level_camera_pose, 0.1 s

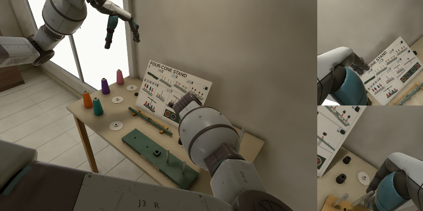R 223 638 623, 17 98 -5, 78 -10 62, 0, tips 21 46 152, 24 70 154, 9 54 86. L -151 308 846, 0 100 0, -79 0 -61, 119, tips 21 14 152, 30 -130 154, 6 -130 154. Base. Camera 789, 1 61 79, 100 -1 0
R556660406517598495578490562000t500500500i500500500m500500500 L462577462500600500421500439119t500500500i500500500m500500500 B500500500

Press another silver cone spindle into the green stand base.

R551648406517598495576490564000t502514496i502487495m500500497
